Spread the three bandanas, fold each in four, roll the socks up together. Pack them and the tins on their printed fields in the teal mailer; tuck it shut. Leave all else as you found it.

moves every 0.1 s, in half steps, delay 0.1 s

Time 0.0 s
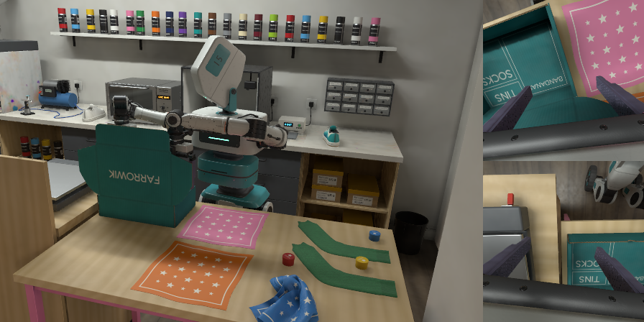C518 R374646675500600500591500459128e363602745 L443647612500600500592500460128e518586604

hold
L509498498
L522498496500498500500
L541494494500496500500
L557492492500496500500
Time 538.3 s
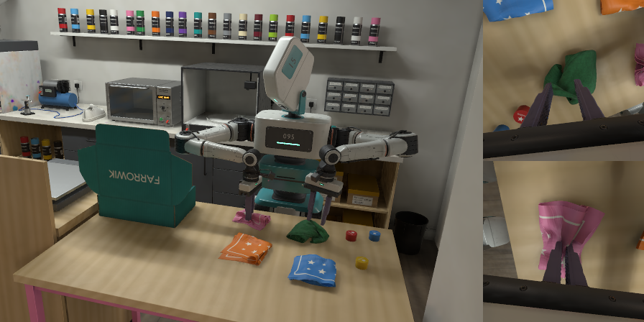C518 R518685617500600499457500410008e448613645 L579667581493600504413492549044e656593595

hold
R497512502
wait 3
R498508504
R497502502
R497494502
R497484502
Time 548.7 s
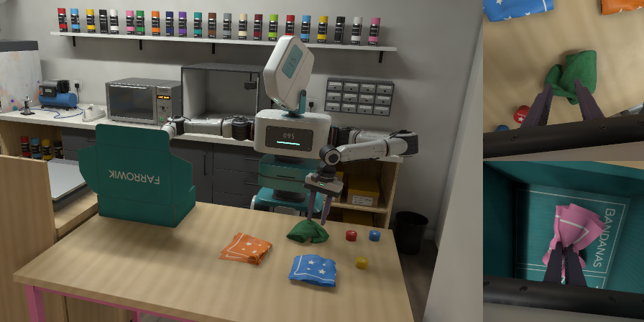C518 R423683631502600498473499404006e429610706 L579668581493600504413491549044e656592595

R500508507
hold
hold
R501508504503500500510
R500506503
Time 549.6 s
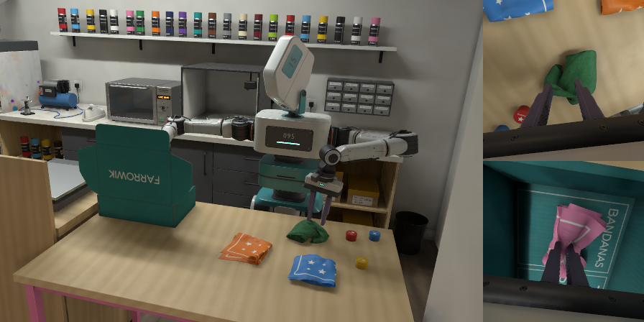C518 R423683632500600499473499404021e429610707 L579668581493600504413492549044e656593595

R500500497502500499512
R500502497
R499502496500500500512
hold
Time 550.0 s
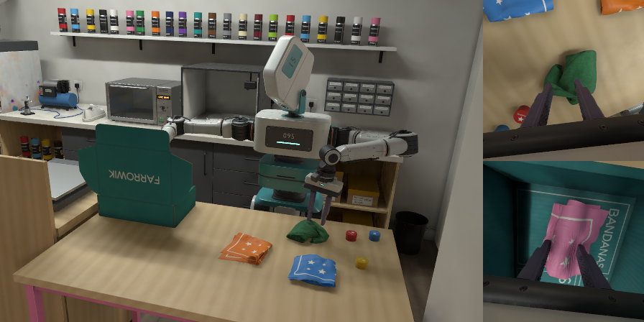C518 R423683631500600500473500404053e429610706 L579668581493600504413492549044e656592595

R499504498500500500512
R499504498
R500504497
hold
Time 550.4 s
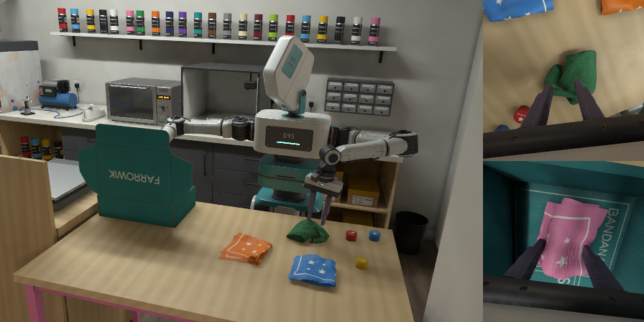C518 R423684631500600500473500404076e429610705 L579668581493600504413492549044e656592595

R500502500
R500504500
hold
hold
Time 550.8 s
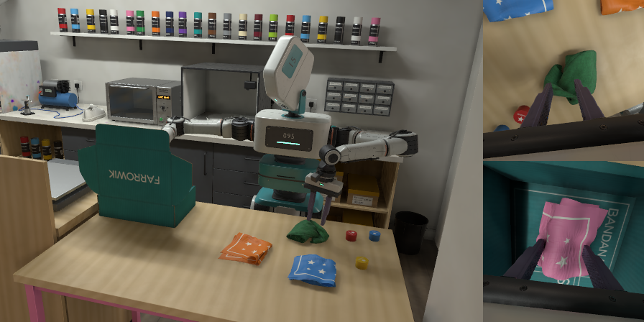C518 R423684631500600500473500404076e429610705 L579668581493600504413492549044e656592595

hold
R499502498500500500510
hold
R499504496500500500518
R498504494
R499502496500500500508
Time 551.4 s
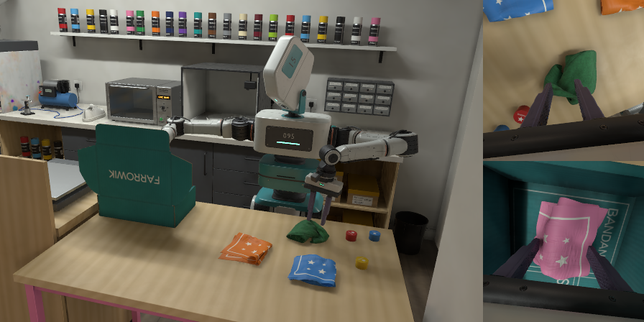C518 R423685630500600500473500404094e429611705 L579668581493600504413492549044e656592595

R499502496
R498502494498500501506
R498502494
R499504496
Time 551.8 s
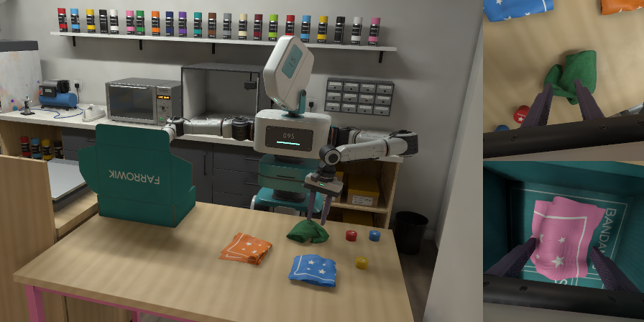C518 R422685629500600500473500404109e429611704 L579668581493600504413492549044e656592595

R499504498500500500500
hold
hold
R499492498498500501497
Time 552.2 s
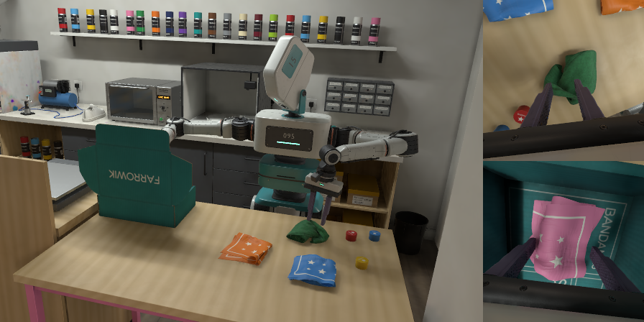C518 R422685629500600501473501404109e429611703 L579668581493600504413492549044e656592595

R499482498497500500493
R500468500
R503456500500498500485
R504442499
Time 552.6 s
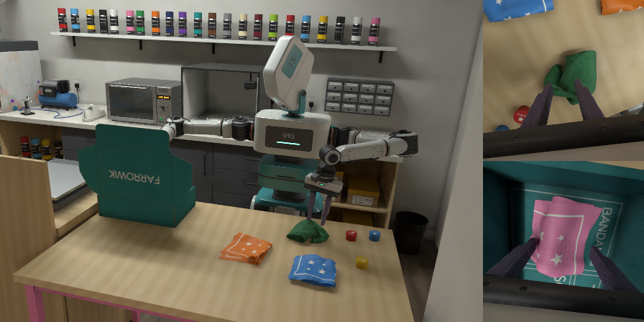C518 R422681629500600500473500404101e429610704 L579668581493600504413492549044e656592595

R508434497500500500490
R509430498
R510430497500500500497
R510442497
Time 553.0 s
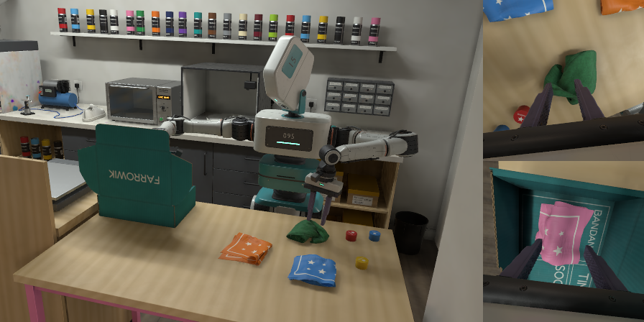C518 R424667628500600500474500404083e429609703 L579668581493600504413492549044e656592595

R507460500
R503480500
hold
hold
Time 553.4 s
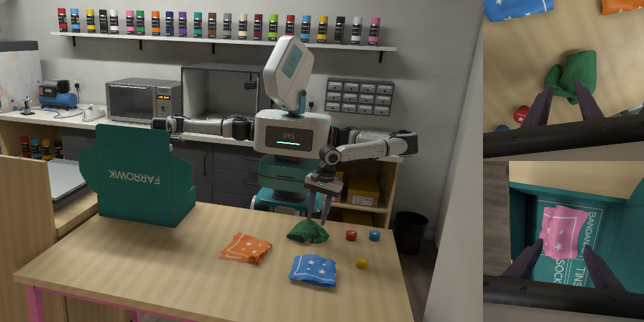C518 R425658628500600499474499404080e429608702 L579668581493600504413492549044e656592595

hold
R504514502500500500497
R511528504500500500490
R519542508
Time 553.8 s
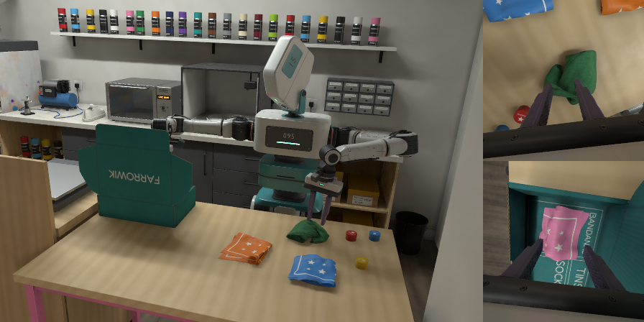C518 R426660628500600499474499404080e429608702 L579668581493600504413492549044e656592595

R523554510500502500484
R523558510
R520556510
R516548508
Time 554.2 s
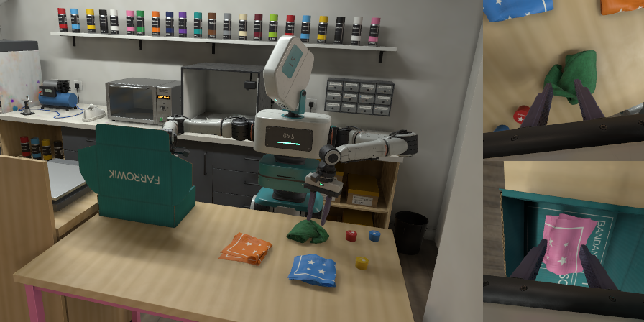C518 R431671630499600500473500404064e429609705 L579668581493600504413492549044e656592595

R509538506
R504530502
R500526500
R500526500
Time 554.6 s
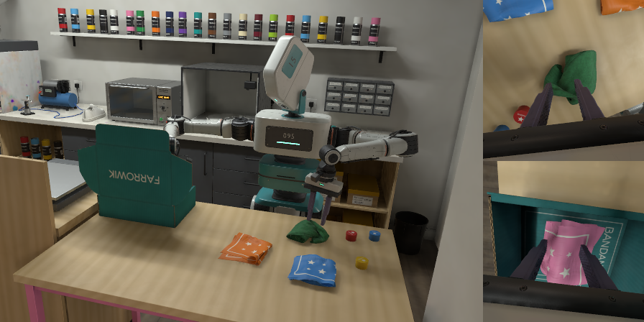C518 R432680631500600500473500404064e429610707 L579668581493600504413492549044e656592595

R500524500
R500518500
R500514500
R500508500502500499500
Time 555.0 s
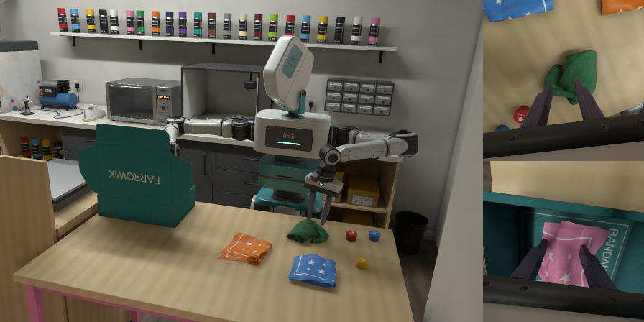C518 R432684631500600499473499404064e429611706 L579668581493600504413492549044e656592595

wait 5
R498504501
hold
R499504498500500500507
R498504494
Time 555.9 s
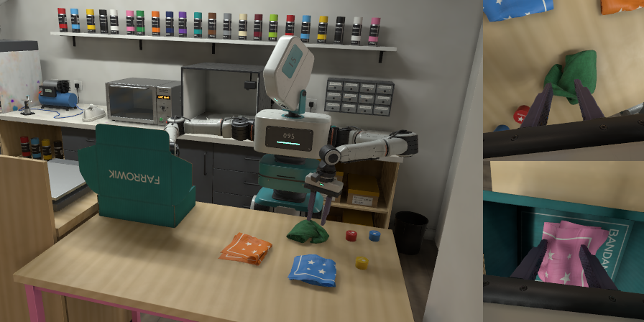C518 R432684631500600500473500404064e429611706 L579668581493600504413491549044e656592595

R497502492503500500513
R497504492
R498504491500500500520
R497504492
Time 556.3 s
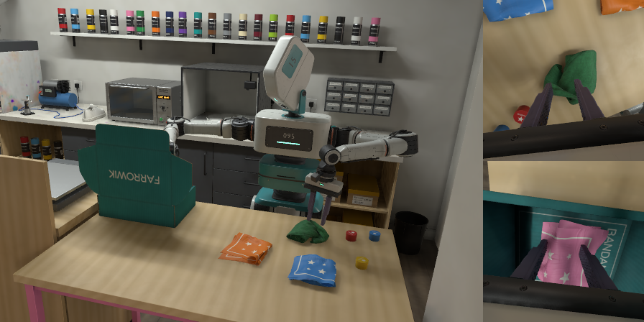C518 R432684630500600500473500404065e429611705 L579668581493600504413492549044e656592595

R497504492500500500507
R498502491
R498502491502500499507
R498504491
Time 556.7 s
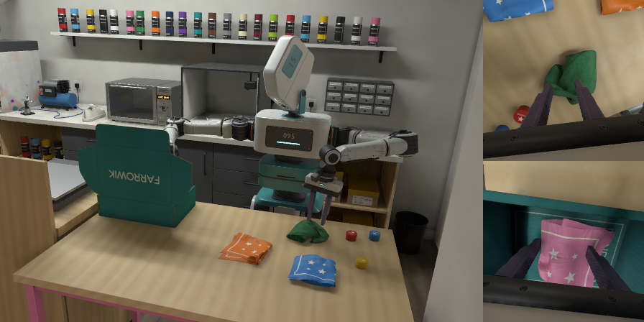C518 R432684628500600499473499404091e429611704 L579668581493600504413492549044e656592595

R498504494
hold
hold
R499502498501500502500
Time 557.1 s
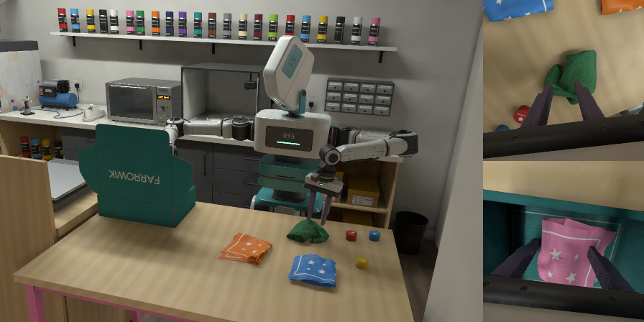C518 R431684627501600499473500404098e429612703 L579667581493600504413492549044e656592595

hold
hold
hold
R500496500
R500486500502500499496
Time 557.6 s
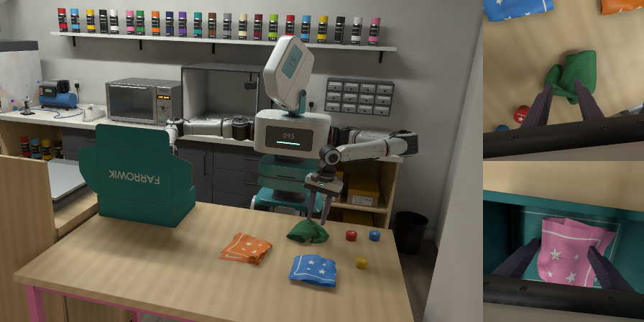C518 R431684627500600499473499404098e429612702 L579668581493600504413492549044e656592595

R500474500
R503464500502500499490
R506454501
R509446498500498500482
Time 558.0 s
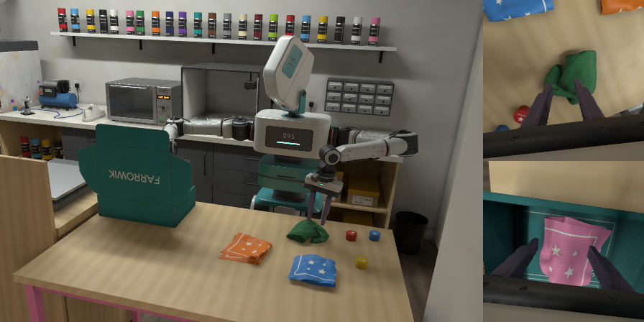C518 R432678627501600500473501404092e429611702 L579668581493600504413492549044e656592595

R513440497
R519438498501500502492
R520440497
R518444497
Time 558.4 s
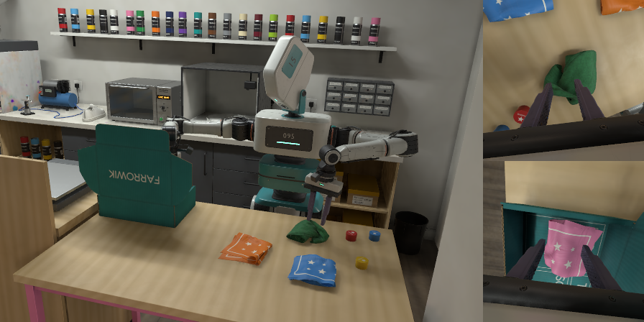C518 R435665627500600500473500404072e429610701 L579668581493600504413492549044e656592595

R513454497
R510468500
R504484499
R502496499500500500497
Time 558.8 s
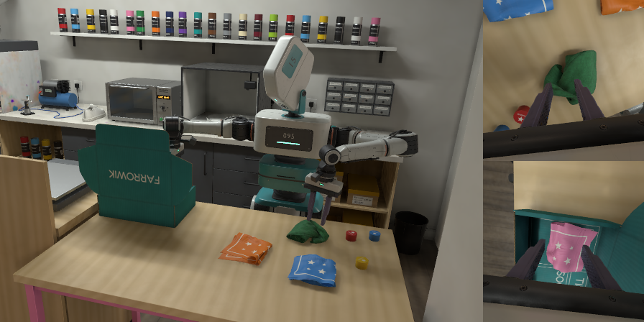C518 R438656626500600500474500404072e428609698 L579668581493600504413492549044e656592595

hold
R500500500500500500497
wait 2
R500502500500500500497
R500502500500500500497
hold
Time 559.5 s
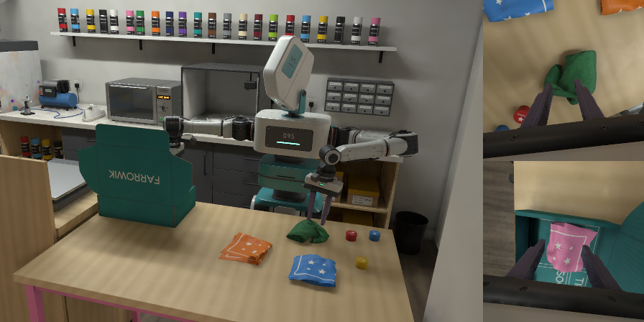C518 R438656626500600501474501404069e428608697 L579668581493600504413492549044e656592595

hold
hold
R496500501500494500500
R491502502500488500500
R488504501499480498500
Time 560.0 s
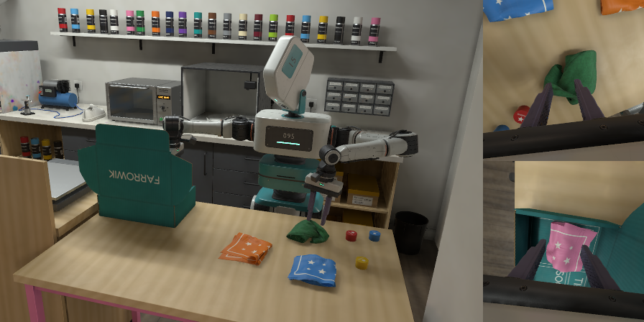C518 R437656626500600501477501403069e428609698 L579668581493600504413492549044e656592595

R486506501499474498497
R484506502500472500500
R482506503500470500500
R481506502500470500500
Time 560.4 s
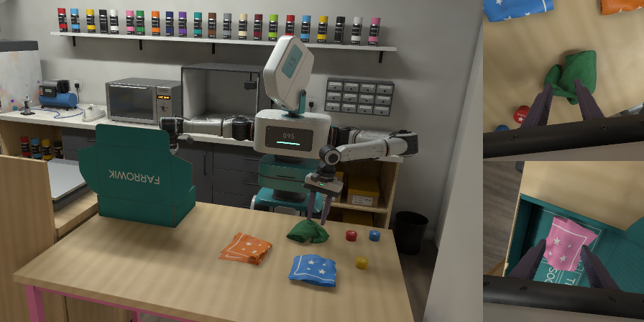C518 R434657627501600500496500400066e429609699 L579668581493600504413492549044e656592595

R481506502500470500496
R482506503500470500500
R482506503500470500500
R481506502500470500500
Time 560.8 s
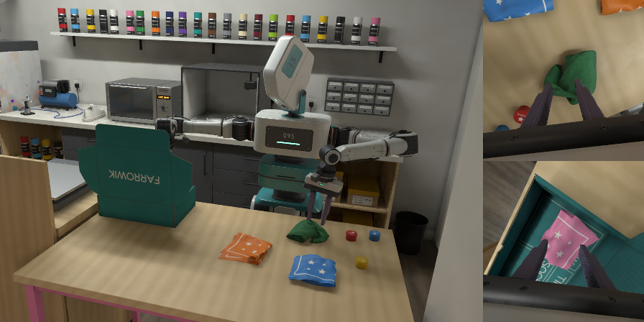C518 R430658627501600500519500402062e429609700 L579668581493600504413492549044e656592595

R481508502500470500496
R482508503498470501500
R484506502498470501500
R483506501500470500500
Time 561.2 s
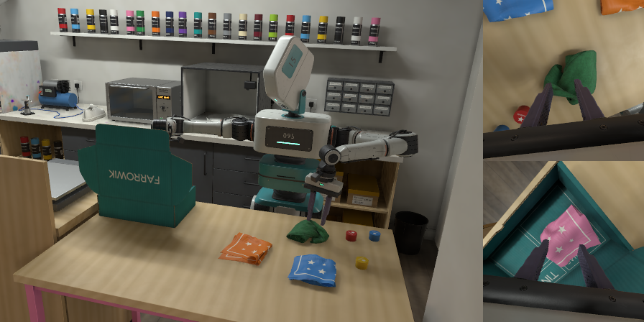C518 R426660628500600500542500409058e429609701 L579668581493600504413492549044e656592595

R481508502500470500497
R480510500500470500500
R480514500499470498500
R479522496498470497500
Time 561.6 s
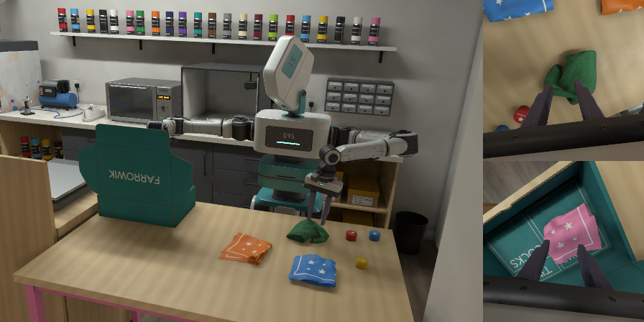C518 R421662628501600500562500421055e429609701 L579668581493600504413492549044e656592595

R478526494496472498496
R475530494496472498500
R474534492498470497500
R476534491498472497500
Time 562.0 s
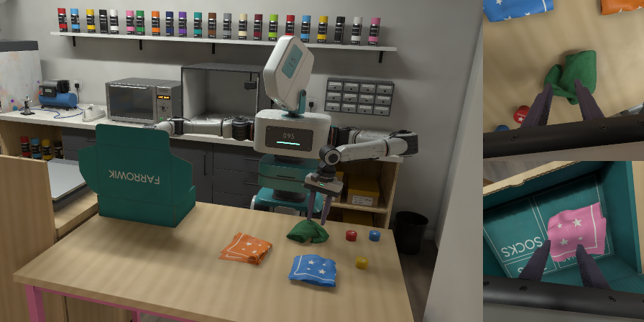C518 R416668627503600498577496437051e429610702 L579668581493600504413492549044e656592595

R477532493498474497497
R482530493496480498500
R489528496497486500500
R494526499
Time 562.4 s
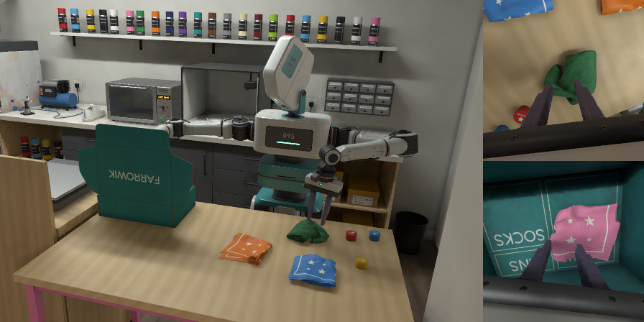C518 R412675625506600497587493452048e429612699 L579668581493600504413492549044e656592595

R497524500500498500500
R500524500
R500524500
R500522500
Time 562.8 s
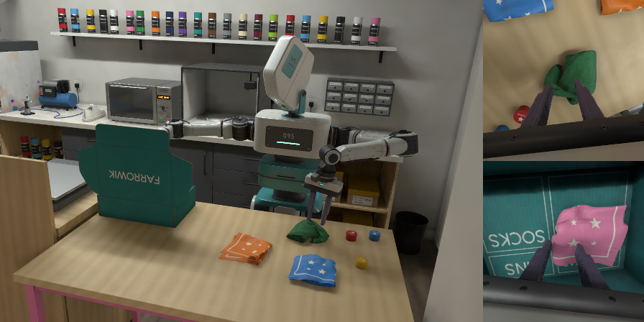C518 R411681625507600497588493454048e429613699 L579668581493600504413492549044e656592595

R500518500
R500516500
R500512500
R500508500
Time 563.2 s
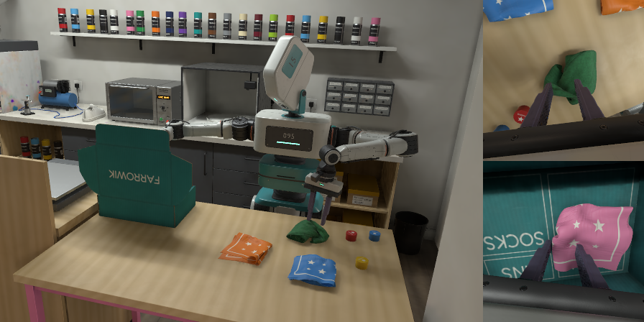C518 R411684625507600497588493454048e429613699 L579668581493600504413492549044e656592595

hold
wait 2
R499504498
R499506498498498501500
R499506498
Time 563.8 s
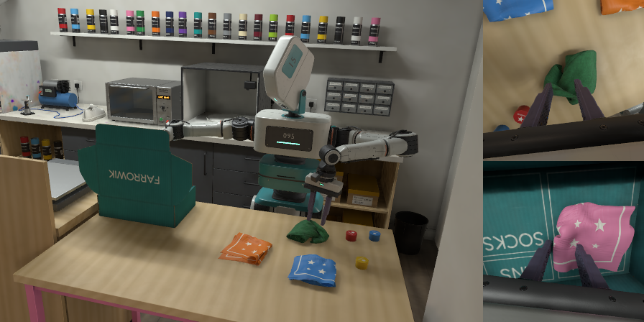C518 R411685625507600497588493454048e429614699 L579668581493600504413492549044e656592595

R499506498500500500492
R502506499
R505506496499500498485
R509506496496500495500
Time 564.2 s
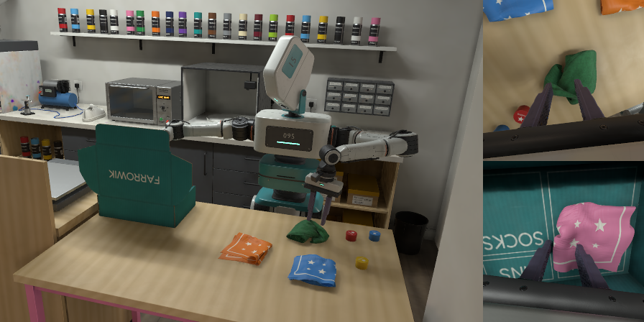C518 R412685625507600496589492454043e429614699 L579668581493600504413492549044e656592595

R506506498498502494492
R508506497
R508508497499500496492
R511508494498500494500
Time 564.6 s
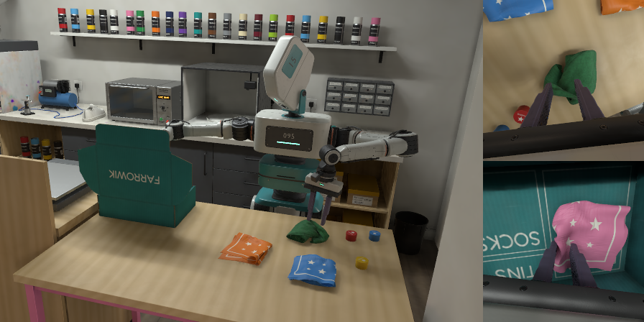C518 R413685624511599494588488454019e429614699 L579668581493600504413492549044e656592595

R509508496498500494492
R509506496
R509506496498500497494
R509506496498500497494
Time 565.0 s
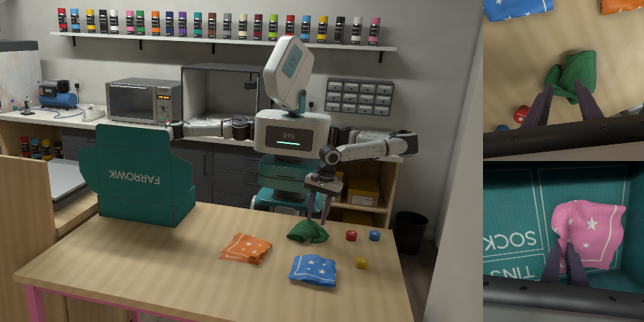C518 R415685623514599492588484454004e429614699 L579668581493600504413492549044e656592595

hold
R503508500
hold
hold
hold
hold
hold
hold
hold
hold
R503510500
hold
R503508500
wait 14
R503510500
hold
R503508500
hold
hold
hold
hold
hold
hold
hold
hold
hold
R503510500
hold
R503508500
hold
hold
hold
hold
hold
hold
hold
hold
R503510500
hold
hold
R504502499
R506496501503498498500
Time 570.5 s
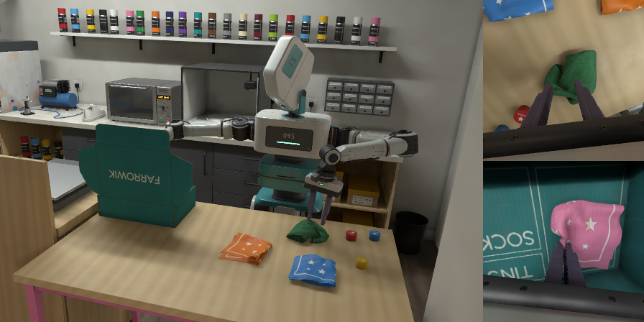C518 R415685623514599491587483454004e429614700 L579667581493600504413491549044e656592595

R507484500
R507472500
R510468500
R512466499
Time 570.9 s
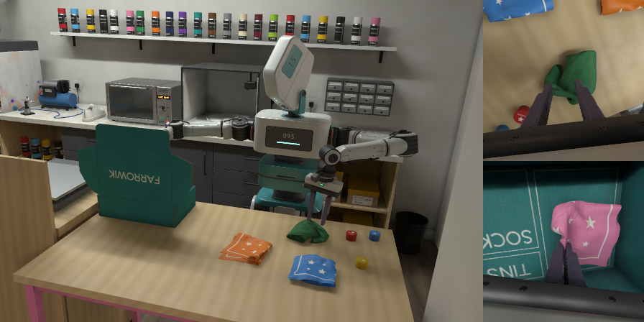C518 R417682623515599492588483455004e429613700 L579668581493600504413492549044e656592595

R513466497500500497500
R515468496
R518470497
R519470495
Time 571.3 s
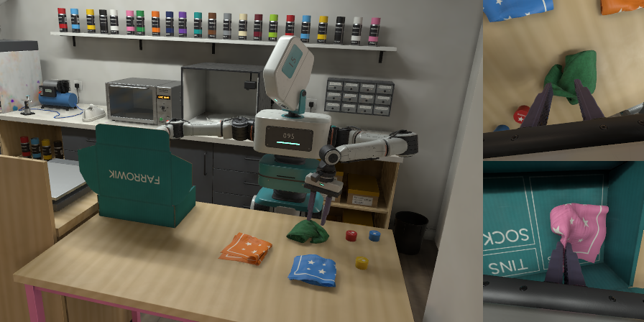C518 R419674622516598493587482455004e429612700 L579667581493600504413492549044e656592595

R519472495
R518474497
R513480497
R509486498
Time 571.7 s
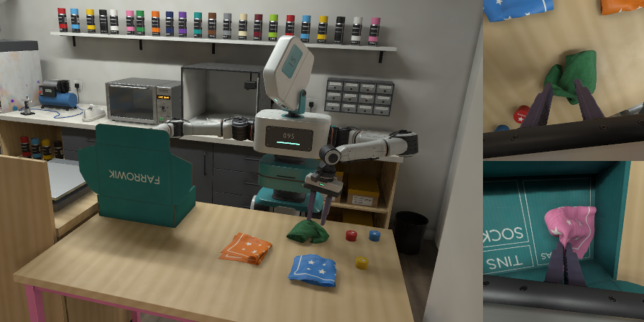C518 R423668621516598493587482455004e429612699 L579668581493600504413492549044e656592595

R506494498
hold
hold
hold
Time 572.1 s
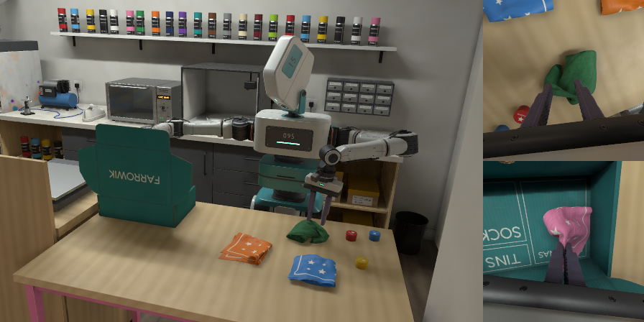C518 R425666621517598493587482455004e429611699 L579668581493600504413492549044e656592595

R501492502
R501480502
R501468502499500498500
R503460500498500497500
R504454502498500497500
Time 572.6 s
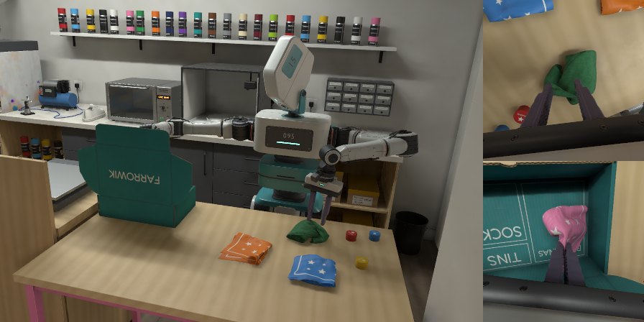C518 R425662621517598492587481455004e429611699 L579668581493600504413492549044e656592595

R504452502498500497500
R504452502498500497500
R503456500499500496500
R501468502499500496500
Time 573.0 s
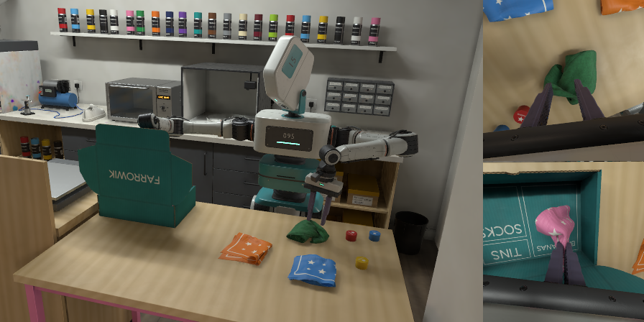C518 R426652622519598490587478455004e428609698 L579668581493600504413492549044e656592595

R501478502
R501488502
hold
hold
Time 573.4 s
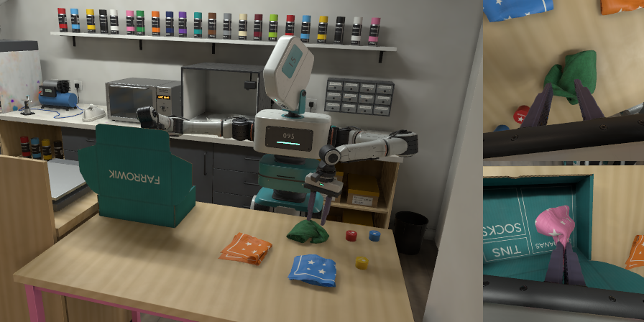C518 R426646622521597489586476455004e428609697 L579668581493600504413492549044e656592595

hold
hold
hold
hold
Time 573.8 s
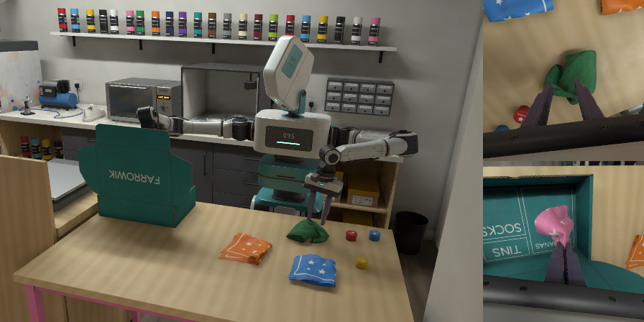C518 R426646622521597490586476455004e428609697 L579668581493600504413492549044e656592595

hold
hold
hold
hold
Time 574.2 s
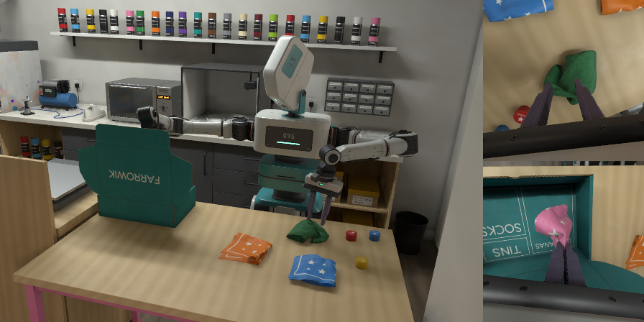C518 R426646622521597490586477455004e428609697 L579668581493600504413492549044e656592595

hold
hold
hold
hold
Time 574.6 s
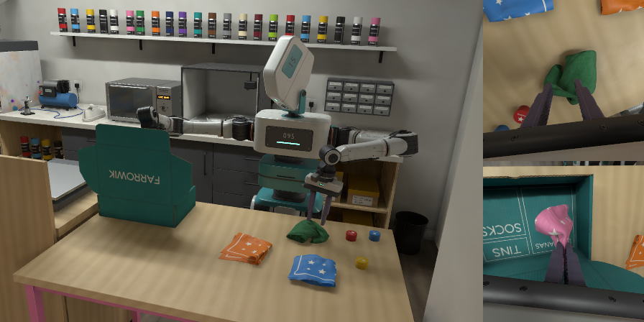C518 R426646622521597490586477455004e428609697 L579668581493600504413492549044e656592595

hold
hold
hold
hold
